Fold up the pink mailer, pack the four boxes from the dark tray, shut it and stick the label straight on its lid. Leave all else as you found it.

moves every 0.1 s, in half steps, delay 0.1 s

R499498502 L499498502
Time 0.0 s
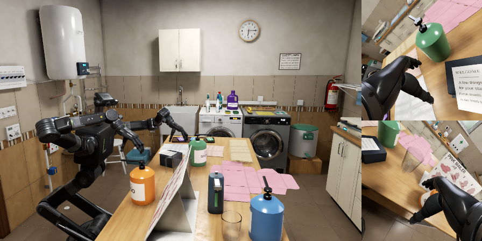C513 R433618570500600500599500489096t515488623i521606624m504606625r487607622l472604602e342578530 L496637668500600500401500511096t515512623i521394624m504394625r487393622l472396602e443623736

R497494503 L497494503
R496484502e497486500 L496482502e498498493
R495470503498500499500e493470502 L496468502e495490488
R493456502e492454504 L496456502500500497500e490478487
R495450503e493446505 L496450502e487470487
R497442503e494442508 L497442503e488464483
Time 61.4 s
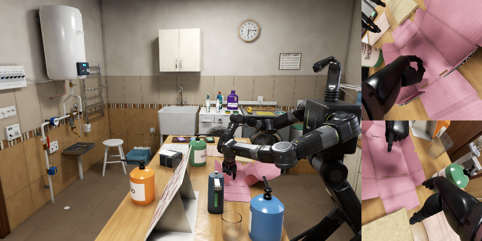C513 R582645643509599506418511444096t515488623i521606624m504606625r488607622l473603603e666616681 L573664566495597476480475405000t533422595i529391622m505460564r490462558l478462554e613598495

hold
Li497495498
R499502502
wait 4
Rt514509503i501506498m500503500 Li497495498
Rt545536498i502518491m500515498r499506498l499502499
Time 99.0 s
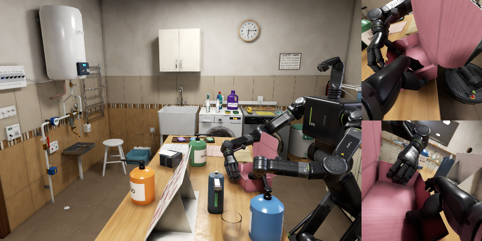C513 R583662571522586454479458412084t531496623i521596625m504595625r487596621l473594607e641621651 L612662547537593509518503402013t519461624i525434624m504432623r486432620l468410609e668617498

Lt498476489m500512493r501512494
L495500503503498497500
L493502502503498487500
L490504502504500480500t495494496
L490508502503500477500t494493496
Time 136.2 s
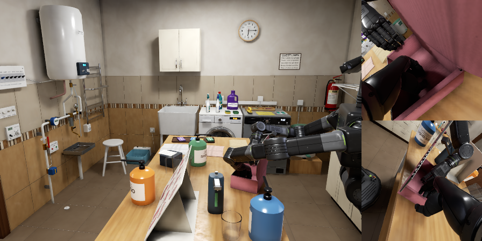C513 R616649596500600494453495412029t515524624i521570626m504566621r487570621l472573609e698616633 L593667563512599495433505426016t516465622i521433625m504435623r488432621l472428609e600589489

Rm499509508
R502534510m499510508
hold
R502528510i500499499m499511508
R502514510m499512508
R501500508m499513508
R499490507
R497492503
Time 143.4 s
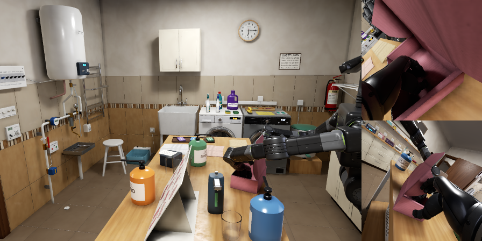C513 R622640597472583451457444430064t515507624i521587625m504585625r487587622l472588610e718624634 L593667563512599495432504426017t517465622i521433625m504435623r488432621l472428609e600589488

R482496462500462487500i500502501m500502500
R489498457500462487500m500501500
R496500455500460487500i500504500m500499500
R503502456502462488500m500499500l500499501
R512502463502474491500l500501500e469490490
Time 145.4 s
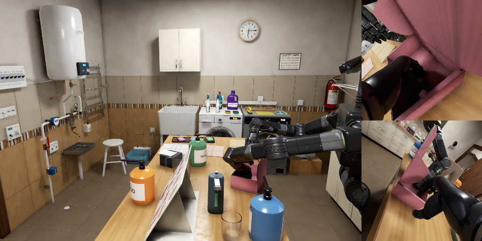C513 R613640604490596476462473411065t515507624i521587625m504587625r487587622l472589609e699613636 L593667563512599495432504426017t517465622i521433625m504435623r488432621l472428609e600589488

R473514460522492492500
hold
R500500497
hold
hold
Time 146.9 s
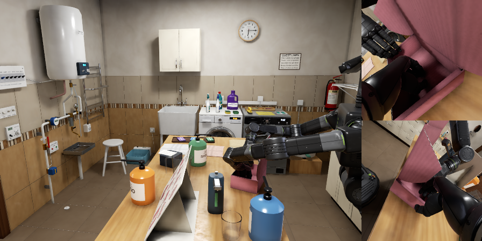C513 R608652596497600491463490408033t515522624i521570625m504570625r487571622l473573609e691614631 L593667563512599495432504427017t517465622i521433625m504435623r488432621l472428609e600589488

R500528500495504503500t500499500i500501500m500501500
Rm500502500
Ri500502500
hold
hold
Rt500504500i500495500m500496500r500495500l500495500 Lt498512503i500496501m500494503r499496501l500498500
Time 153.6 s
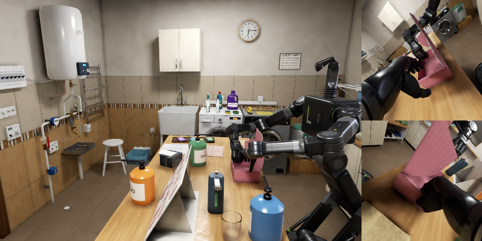C513 R596658625501599486509486401003t517538624i523557625m504555625r488552622l473553608e655617695 L595637559501594534497534406064t515493625i521413626m504414625r487413622l473411609e660585493

B501482515
hold
Rt498530485i497479490
hold
hold
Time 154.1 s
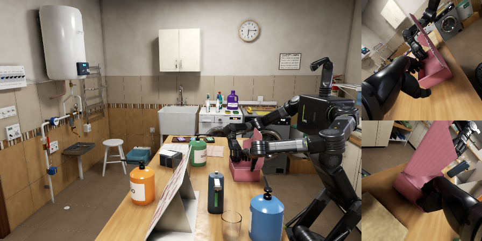C513 R595658627502599486514486402003t517538624i523557625m504555625r488552622l473553608e650617700 L596637561499594534501534406064t515493625i521413626m504414625r487413622l473411609e665585498

hold
hold
R502498504t499519492i500488495m500495498r500497499 L489454504494490501500
Rt500503499i500498499m500499499r500499500 L479410503488480498500
Rt500499500i500501500m500501500r500501500l500501500 L476380501487474500500e507428485
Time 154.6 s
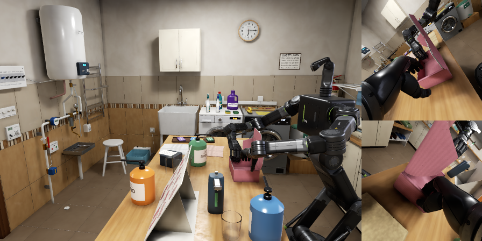C513 R595658626502599486514486402003t516538624i520557625m504555625r488552622l473553608e650617700 L595635560499594533503533406064t515493625i521413626m504414625r487413622l473411609e665584498

R502498504t500498500i500501500m500501500r500502500l500502500 L483382502488470498500e509428486
Rt500498500i500501500m500502500r500503500l500503500 L496392499493464499500e525436476
R502498504t500498500i500502500m500502500r500503500l500503500 L511408496498460499500e541448469
R502494504t499493500i500507500m500509500r500510500l500507500 L525424492500458500500
R499484504t499488500i500514499m500513500r500516500l499512501 L532432493502458501500
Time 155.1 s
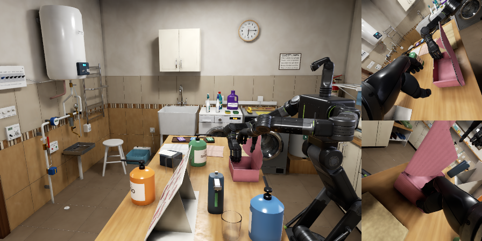C513 R595658627502599486514486402009t516534624i520560626m504557625r488555622l473556608e650617701 L592609559492597524530525408064t515493625i521413626m504414625r487413622l473411609e670567492

R491456508t499484500i501517499m500516500r500519500l499519501 L538438492502458501500
R486430514t500482500i501517500m500517500r500519500l498519502 L540444492500458500500
R486412520500502500500t500483500i501515500m500516500r500513500l499521500 L540448492500458500500
R494406523498506499500i500509500m500512500r500512499l501513500 L542450493501458498500
R499400530494518501500i500504500 L542454493501460498500e552468484
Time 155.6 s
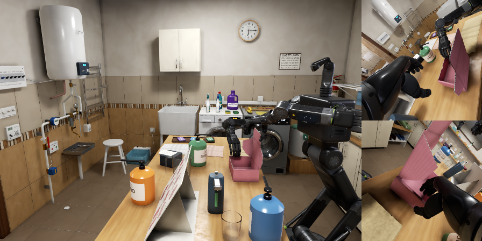C513 R592647629502599486513486402053t515513624i521583625m504580625r488580622l471581610e648613702 L600594557483597520561526425064t515493625i521413626m504414625r487413622l473411609e685558484

R502396538492530501500l501503499 L542458493498462499500
R507398542490538500500r500502500 L536462494500466500500
R507402542490540500500 L529466496500470500500
R508408538493540499500l499504499e524468553 L520476498501480498500
R509410536494542501500l500503499e524462553 L511484499498488499500
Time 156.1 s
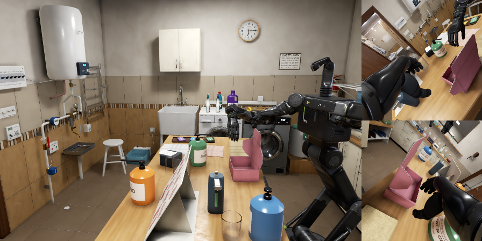C513 R593622638497598480489480403064t515507624i521587625m504586625r488587621l473586610e651606714 L609584554478596514581527447064t515493625i521413626m504414625r487413622l473411609e696553481

R515416533497542500500l500503499
R519420531497542500500 L504496501
R520422529496542502500
R523426529496542502500
R524428527497542500500
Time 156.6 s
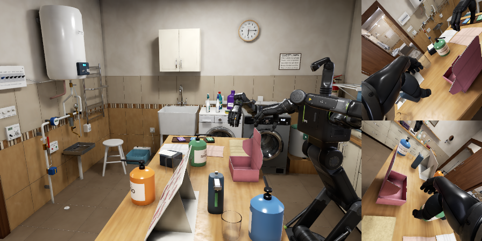C513 R595601646489597479455476414064t515507624i521587625m504586625r488587621l473589609e657597726 L610582554478597512584526452064t515493625i521413626m504414625r487413622l473411609e697552481

R524430527499540502500
R522432526499540502500
R519440524499536502500
R513458516500524500500
hold
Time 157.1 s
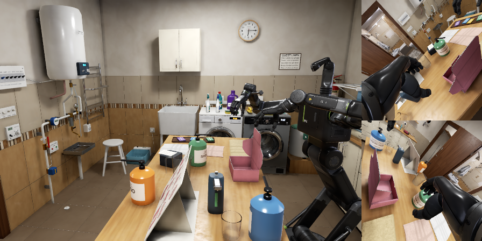C513 R600584653481597483429474435064t515507624i521587625m504586625r488588621l473589609e661588732 L610582554478597512584526452064t515493625i521413626m504414625r487413622l473411609e697552481

hold
hold
hold
hold
R503498500
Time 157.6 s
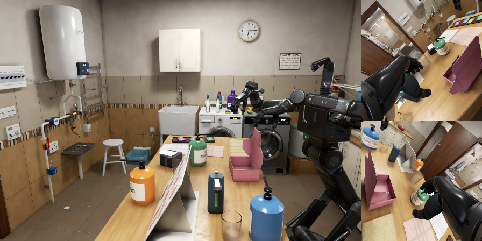C513 R601582654480597484426475438064t515507624i521587625m504586625r488588621l473589609e660587732 L610582554478597512584526452064t515493625i521413626m504414625r487413622l473411609e697552481

R506496499 L501498498
hold
hold
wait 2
B499497500
B497493501
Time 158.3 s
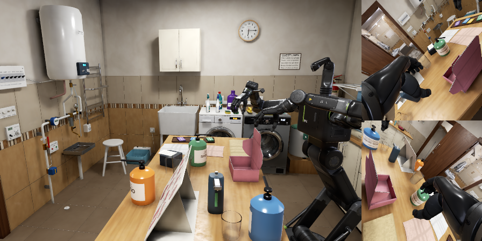C513 R601582654480597484426475438064t515507624i521587625m504586625r488588621l473589609e660587732 L610582554478597512584526452064t515493625i521413626m504414625r487413622l473411609e697552481

B495487501
L505496507500500500500 B494481502
B492476502
B490471503
R502500504 B488466503
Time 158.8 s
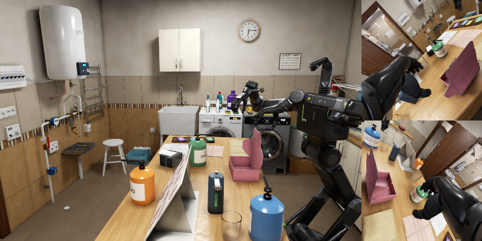C513 R603582662480597484426475437064t515507624i521587625m504586625r488588621l473589609e662587740 L613582563478597513584526452064t515493625i521413626m504414625r487413622l473411609e699552489

B486461504
B485457505
B483453505
B482448505
R502498504 B481445505
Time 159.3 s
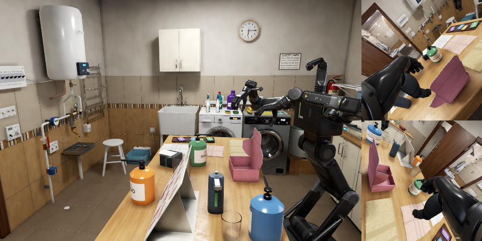C513 R609582683481597484427475436064t515507624i521587625m504586625r488588621l473589609e666587761 L620582584478597512585526454064t515493625i521413626m504414625r487413622l473411609e707552511

B480442506
B478440506
B478437507
B477434507
B477433507
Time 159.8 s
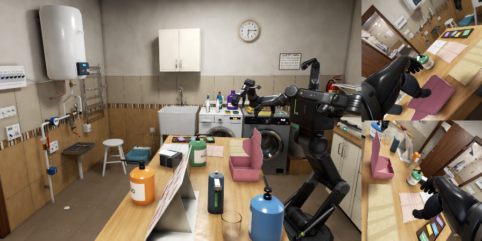C513 R615582714481597483429475434064t515507624i521587625m504586625r488588621l473589609e670587792 L629582615477597512586526456064t515493625i521413626m504414625r487413622l473411609e717552543

B476431507
B476430507
B476431507
B475431507
B476431507
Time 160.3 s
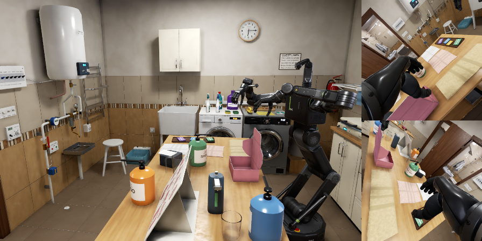C513 R621582746481597482431474433064t515507624i521587625m504586625r488588621l473589609e675587829 L637582648477597511587526458064t515493625i521413626m504414625r487413622l473411609e728552581

B477432506
B477434506
B477436507
B478438507
B479440506
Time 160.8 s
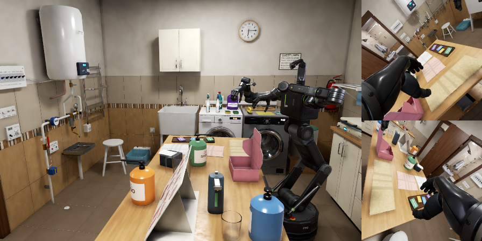C513 R628582784482597482432474431064t515507624i521587625m504586625r488588621l473589609e679587865 L646582686477597510588526460064t515493625i521413626m504414625r487413622l473411609e738552618

B480443505
B482447505
B483450505
B484454505
B485460504
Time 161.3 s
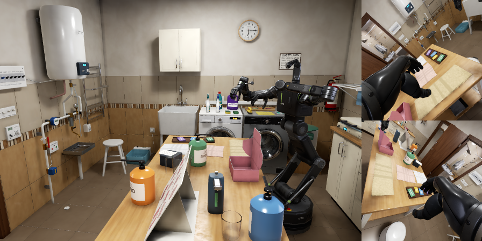C513 R632582813482597481434474430064t515507624i521587625m504586625r488588621l473589609e681587895 L652582715476597510589526462064t515493625i521413626m504414625r487413622l473411609e746552649

B487464504
R502498494500500500500 B489468503
B491473503
B492478502
R500498497 B494484502
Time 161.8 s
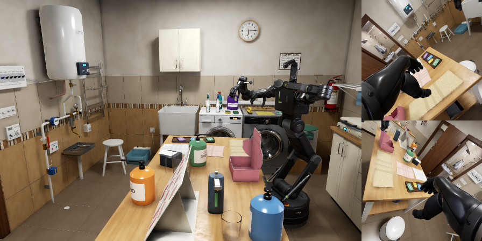C513 R634582829483597481435474429064t515507624i521587625m504586625r488588621l473589609e682587913 L656582732476597510589526463064t515493625i521413626m504414625r487413622l473411609e750552669

B496490501
B498495501
B502496500
B506489501
B511479502
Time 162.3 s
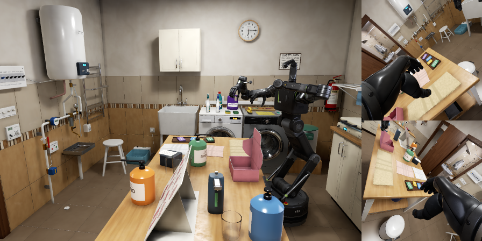C513 R634582833482597481435474429064t515507624i521587625m504586625r488588621l473589609e682587918 L656582735476597510589526463064t515493625i521413626m504414625r487413622l473411609e751552675

B516468504
B521459504
B525451505
B528446506
B530443507
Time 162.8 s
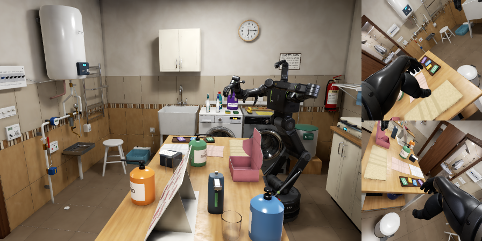C513 R619582850483597481436474428064t515507624i521587625m504586625r488588621l473589609e669587934 L642582752476597509590526464064t515493625i521413626m504414625r487413622l473411609e739552690

B530441507
B530441506
B529443506
B528446506
B525452505
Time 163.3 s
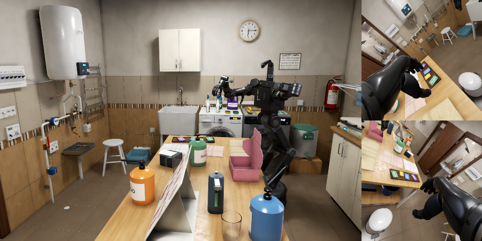C513 R595582873484597480438474426064t515507624i521587625m504586625r488588621l473589609e642587958 L621582776476597509591526467064t515493625i521413626m504414625r487413622l473411609e720552716

B521459504
B517466504
B512476503
B507487502
B505495501
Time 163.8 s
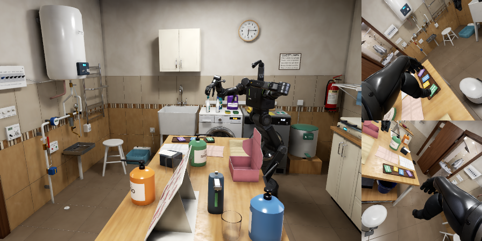C513 R581583886484597480439474425064t515507624i521587625m504586625r488588621l473589609e625587973 L608582790476597508591525468064t515493625i521413626m504414625r487413622l473411609e708553733

B511497501
B520495502
B522494502
B514496501
hold
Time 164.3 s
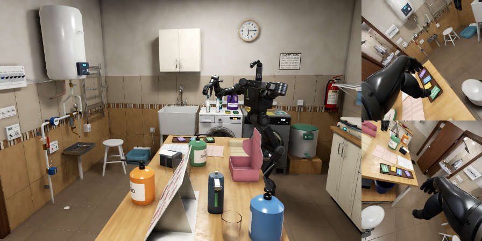C513 R572582885484597480439475425064t515507624i521587625m504586625r488588621l473589609e617587974 L600582789476597508591526469064t515493625i521413626m504414625r487413622l473411609e700552734

B501500500
B501500500
B502499500
B504499500
B505499501
